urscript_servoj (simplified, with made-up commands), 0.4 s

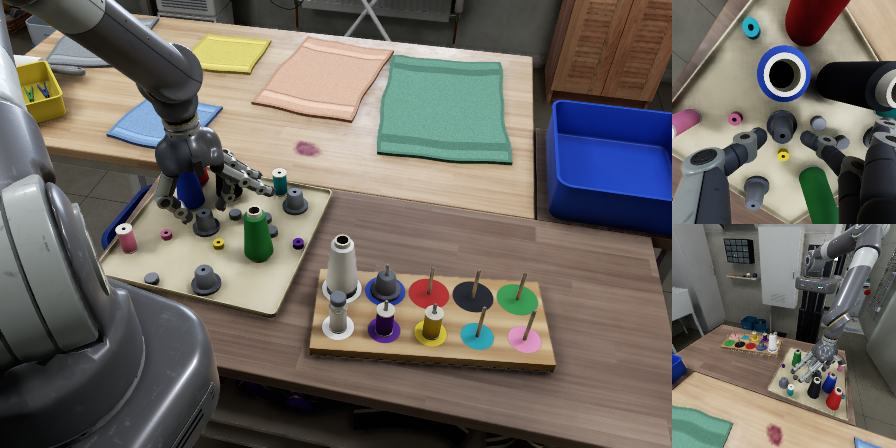R joints -51 66 -33 92 40 43 21, 585 247 878, 3 -3 -100, 76 -65 5, 44, tips 0 -35 176, 30 119 162, 0 33 178, -30 123 159. Torso joints 935. Base. Camera -98 -311 1620, 68 28 -68, 39 -92 0
servoj([-0.8880, 1.1572, -0.5823, 1.6060, 0.6971, 0.7436, 0.3649])
rq_move(181)
set_thumb([0.000, -0.035, 0.176])
set_index([0.030, 0.119, 0.162])
set_middle([0.000, 0.033, 0.178])
set_ring([-0.030, 0.123, 0.159])
set_torso([0.935])
set_base([0.000, 0.000, 0.0000])

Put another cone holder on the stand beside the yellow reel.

servoj([-0.8828, 1.1940, -0.5725, 1.5886, 0.7326, 0.7239, 0.3557])
rq_move(196)
set_thumb([0.000, -0.031, 0.176])
set_index([0.030, 0.124, 0.156])
set_middle([0.000, 0.028, 0.178])
set_ring([-0.030, 0.125, 0.156])
set_base([0.000, 0.000, -0.0002])
